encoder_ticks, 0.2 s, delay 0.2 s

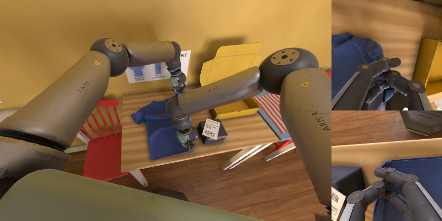R joints 99 -2 -125 102 -70 0 80, 434 -53 46, 9 -27 -96, -37 89 -29, 0, tips 0 -1 141, 23 -12 139, 0 14 150, -23 -6 142. L joints 96 4 -124 47 -48 30 -101, 729 35 123, 14 -27 -95, 36 -88 30, 0, tips 0 -1 141, 23 14 139, 0 -15 150, -23 7 142. Torso joints 741. Base. Head 11 52. Camera 130 16 680, 60 12 -79, 20 -98 0
3172,2024,625,3213,1248,2043,2956,0,0,-1,141,23,-12,139,0,14,150,-23,-6,142,3139,2092,637,2587,1499,2388,894,0,0,-1,141,23,14,139,0,-15,150,-23,7,142,741,0,0,2048,2178,2636

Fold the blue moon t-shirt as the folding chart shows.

3171,2027,625,3215,1251,2042,2956,0,0,20,127,23,-12,139,0,-15,137,-23,-13,139,3142,2099,634,2598,1492,2389,893,0,0,-20,127,23,14,138,0,14,137,-23,10,139,741,0,0,2048,2177,2636
